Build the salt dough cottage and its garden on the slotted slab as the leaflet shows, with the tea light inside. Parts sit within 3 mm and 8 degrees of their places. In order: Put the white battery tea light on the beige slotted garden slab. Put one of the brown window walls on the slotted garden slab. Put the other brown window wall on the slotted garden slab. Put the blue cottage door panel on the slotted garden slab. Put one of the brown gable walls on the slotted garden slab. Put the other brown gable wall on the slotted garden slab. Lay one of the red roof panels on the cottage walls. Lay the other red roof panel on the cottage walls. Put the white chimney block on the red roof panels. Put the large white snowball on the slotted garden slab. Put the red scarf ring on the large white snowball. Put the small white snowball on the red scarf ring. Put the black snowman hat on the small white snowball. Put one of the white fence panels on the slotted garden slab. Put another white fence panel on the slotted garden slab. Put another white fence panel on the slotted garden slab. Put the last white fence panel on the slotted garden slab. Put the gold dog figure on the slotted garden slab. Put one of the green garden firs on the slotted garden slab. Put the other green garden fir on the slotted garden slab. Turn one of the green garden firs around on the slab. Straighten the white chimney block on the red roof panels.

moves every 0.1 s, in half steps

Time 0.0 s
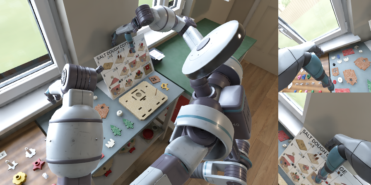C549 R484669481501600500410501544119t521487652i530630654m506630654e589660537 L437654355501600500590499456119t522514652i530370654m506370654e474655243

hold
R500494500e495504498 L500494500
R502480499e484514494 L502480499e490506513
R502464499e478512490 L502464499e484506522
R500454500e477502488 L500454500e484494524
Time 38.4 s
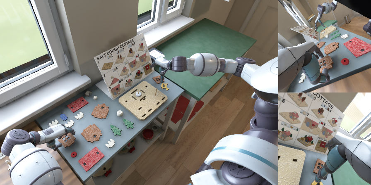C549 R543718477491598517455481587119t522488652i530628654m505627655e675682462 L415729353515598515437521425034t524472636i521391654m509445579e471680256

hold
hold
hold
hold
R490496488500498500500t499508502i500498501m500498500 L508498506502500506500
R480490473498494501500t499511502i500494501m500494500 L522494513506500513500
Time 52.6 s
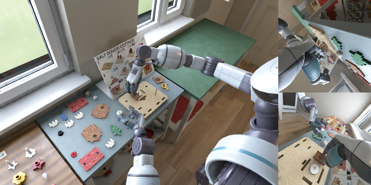C549 R503718432501600491444493417002t524548652i528572654m505569652e624682460 L490711389423499564438474426041t525473636i530378655m509445579e519722224

R501500502502500499500
Ri499501500m500501500
R500500500t500500499m500501500
Rt500498500i500503500m500503500
Rt499492500i501506500m500507501
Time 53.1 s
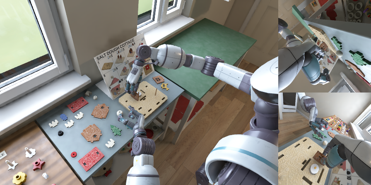C549 R503718432502600492444494417006t524546652i527575654m505572652e623681460 L490711389423499564438474426041t525473636i530378655m509445579e519722224

R500498500t498490500i502507500m500507501
R496486498t498493501i502504501m500505502
R493472498i501500501
R490464495m501501501
R492468494i500498500
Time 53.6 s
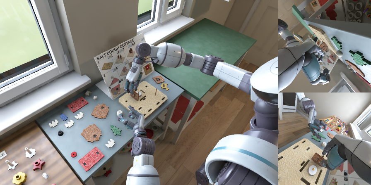C549 R502713432502600492444494417022t522537653i529580655m505579654e622679460 L490711389423499564438474426041t525473636i530378655m509445579e519722224

R495480497
hold
R500498500
hold
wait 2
Rt500498500i500502500m500499500
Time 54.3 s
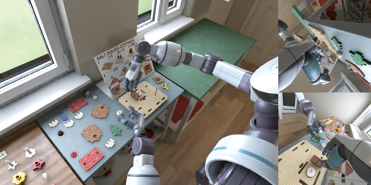C549 R501710431502600492444494417021t522537653i529579655m506579654e621678460 L490711389423499564438474426041t525473636i530378655m509445579e519722224

Rt499488502i499515503m500492495
Rt499470503i496532503m501478472
Rt500459500i494539499m502476451
Rt501461496i493535495m502486450
Rm501497472
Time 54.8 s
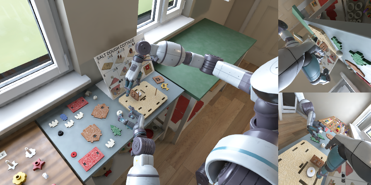C549 R501710431502600492444494417068t521498655i524620656m508553607e621678460 L490711389423499564438474426041t525473636i530378655m509445579e519722224

Ri498510497m501499489
Rm500501494
Rm500501495
hold
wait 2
R505500503500506500500t500508501i500490502
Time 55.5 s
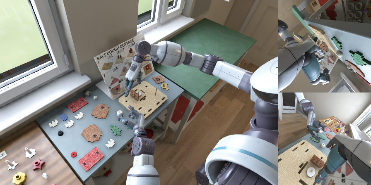C549 R501710431502600492444494417085t522486652i522630653m508555593e621678460 L490711389423499564438474426041t525473636i530378655m509445579e519722224

R512502505500514500500t500511501i500487502
R526500509500524497500t500513501i500485501
R534496513502532496500t500511500i500488500
R538494515502536496500t500511500i500489500e567490517
R540494513500538494500t500511500i500490497
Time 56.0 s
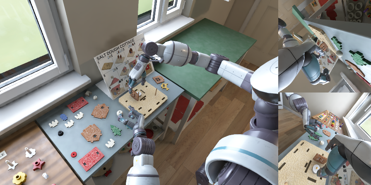C549 R508710434502600493427497431058t522504653i522609654m508555593e632678463 L490711389424499564438474426041t525473636i530378655m509445579e519722224

R541492515500538494500t500510497i500490491
R541494515499538496500t501511491i502490486
R540494516499538496500t502511484i501496492
R540494516500538494500t502509485i502496492
R538492515500536494500t500506496i501495495
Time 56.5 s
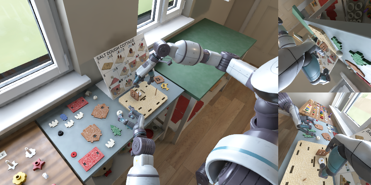C549 R518708438505600492408501460033t524521639i523596642m508555593e648676466 L490711389424499564438474426041t525473636i530378655m509445579e519721224

R540492513500536494500t500502495i501497494
R540494513500538494500t500500498i500500498
R540494516500538494500e549482506
R540494516500538494500t500499499e546480505
R540494516500538494500
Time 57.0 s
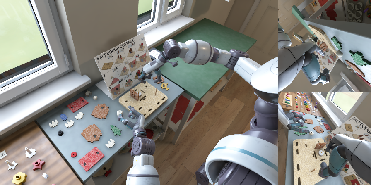C549 R528707441506599490401505490030t524523635i524593637m508555593e661672467 L490712389424499564438474426041t525473636i530378655m509445579e519722224

R540492513500538494500
R540494513500536494500
R540496513500536494500
R540498516500538494500
R540498516501538492500
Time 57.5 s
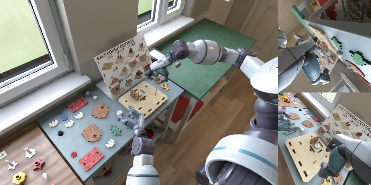C549 R539705445507599488404510527030t524523635i524593637m508555593e671669467 L490711389424499564438474426041t525473636i530378655m509445579e519722224

R540500516501538492500
R538504515500538494500
R540508513500536494500
R541510515502536493500e521490498
R538516515502538493500e520490499
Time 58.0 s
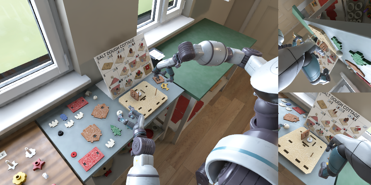C549 R548706449508599485418515554030t524523635i524593637m508555593e678667466 L490711389423499564438474426041t525473636i530378655m509445579e519722224

R538524515502538493500e519498497
R540536513499538493500
R540548516499536493500
R540556516502536493500
R534564513502532493500
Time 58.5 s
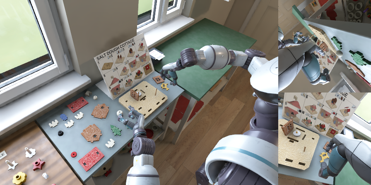C549 R560716453508598483444519581030t524523635i524593637m508555593e684669465 L490711389423499564438474426041t525473636i530378655m509445579e519722224

R529564510502526496500
R515554506500516497500
R507538502
R500518500
hold
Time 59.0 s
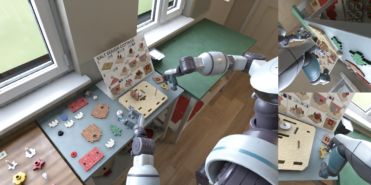C549 R564728454508598482456520587030t524523635i524593637m508555593e686673463 L490711389423499564438474426041t525473636i530378655m509445579e519722224

hold
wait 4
R498506501
R498514501
R500524500502500499500e497502500
R500528500
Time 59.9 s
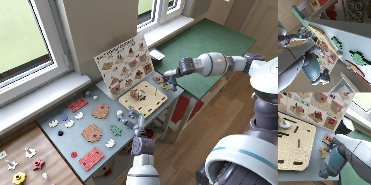C549 R564730454509598482456520587030t524523635i524593637m508555593e685674462 L490711389423499564438474426041t525473636i530378655m509445579e519722224

R498526501
R502520499
R506510498
R515508493499498498500
R528506490
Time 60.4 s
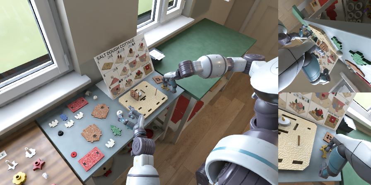C549 R564734454508598483455519588030t524523635i524592635m508555593e686675462 L490711389423499564438474426041t525473636i530378655m509445579e519722224

R538506486499500498500
R542506485i499502502
R541506484
R532506486i499503502
R524508491
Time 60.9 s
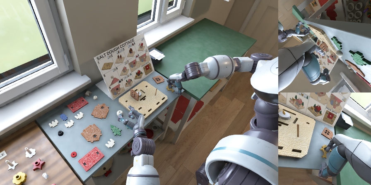C549 R574734451508598484455518587030t524523635i524593636m508555593e695671460 L490711389423499564438474426041t525473636i530378655m509445579e519722224

Ri499503502
R506508498
hold
hold
Ri499503503
R502506499
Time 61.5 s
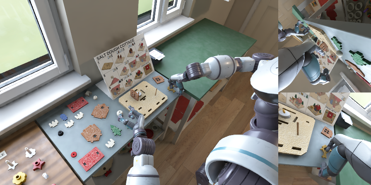C549 R575734450508598484455518587030t524523635i524593636m508555593e696671460 L490711389423499564438474426041t525473636i530378655m509445579e519722224

R502500499
R500492500i499504502
R490480513503500500500
R475470532510500505500
R453470553519500510500i501498498e474500509
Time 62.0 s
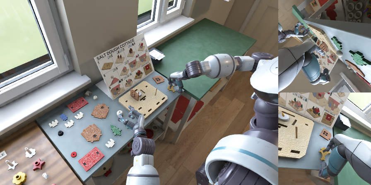C549 R573730453507599486455516588032t524523635i523596639m508555593e695670460 L490711389423499564438474426041t525473636i530378655m509445579e519722224

R439478567527500514500e467508510
R431482576531500515500e462516508
R431488576533500517500e464522504
R437492571530500517500i500499500e467522501
R450506558524500513500e473522499
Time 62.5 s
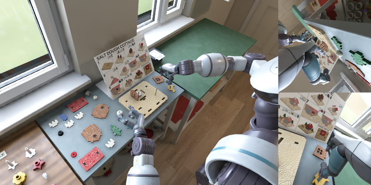C549 R555726473495599511455488588031t524523635i524594637m508555593e686674462 L490711389423499564438474426041t525473636i530378655m509445579e519722224

R469518534515500508500
R488526513
R498520501504500502500
hold
hold
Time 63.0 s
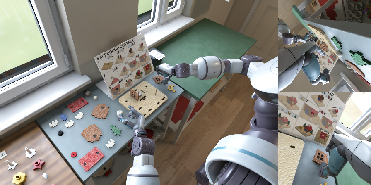C549 R551730478491598518455480587030t524523635i524593637m508555593e683677462 L490711389423499564438474426041t525473636i530378655m509445579e519722224

hold
hold
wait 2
Ri505492504
hold
hold
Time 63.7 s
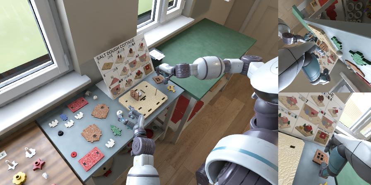C549 R551730478491598518455480587027t524523635i529587640m508555593e684677462 L490711389423499564438474426041t525473636i530378655m509445579e519722224

Ri502500503
Ri501502503
Ri500503503
Ri500503503
Ri500504503
Ri500504503
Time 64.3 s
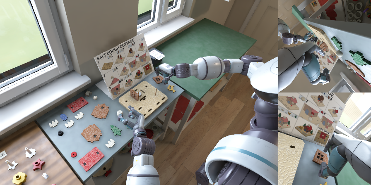C549 R551730478491598518455480587029t524523635i530591646m508555593e684677462 L490711389423499564438474426041t525473636i530378655m509445579e519722224

Ri500504503
Ri500504503
Ri500504502
Ri500505502
Ri500505502
Ri500505502
Ri500504502
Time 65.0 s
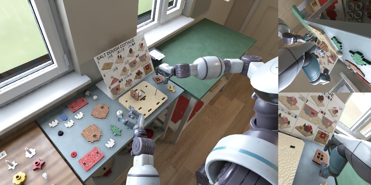C549 R551730478491598518455480587035t524523635i530602651m508555593e684677462 L490711389423499564438474426041t525473636i530378655m509445579e519722224

Ri500505502
Ri500505501
Ri500505501
Ri500505501
Ri500504501
Ri500505501
Ri500505501
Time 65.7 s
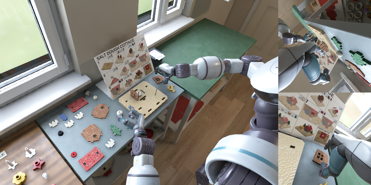C549 R551730478491598518455480587040t524523635i530613654m508555593e684677462 L490711389423499564438474426041t525473636i530378655m509445579e519722224

Ri500505500
Ri500504500
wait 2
R500506500
R498512501498502501500
R498520501
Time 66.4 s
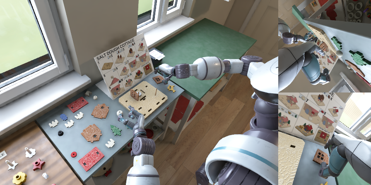C549 R551731477491598518456480587043t524523635i530618654m508555593e683678461 L490711389423499564438474426041t525473636i530378655m509445579e519722224

R500524503
R500524503
R500520500
R500516500
R500512500
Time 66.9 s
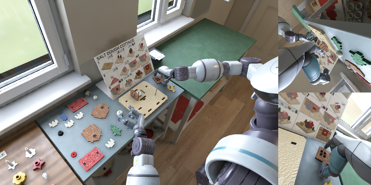C549 R551736478491598517456480588042t524523634i530618654m508555593e683680460 L490711389423499564438474426041t525473636i530378655m509445579e519722224

hold
hold
R500508500500500500500
hold
Rt501500500i491494500
Rt500503499i491491500
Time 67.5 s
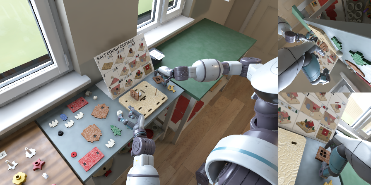C549 R551736478491598517456481588041t523524634i528617654m508555593e683680460 L490711389423499564438474426041t525473636i530378655m509445579e519722224

R500508503t500507499i493488500
Rt500509500i498486496
Ri500485492
Rt500494503i500492499
Rt500496503i501492505m500500498
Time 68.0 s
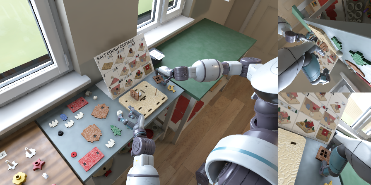C549 R551736478491598517456480588034t524528634i521611649m508555593e683680460 L490711389423499564438474426041t525473636i530378655m509445579e519722224

Rt500500501i501489506m500499496
hold
Rt501504498i502489501m500500496
R502510499m500500496
Rm500500496
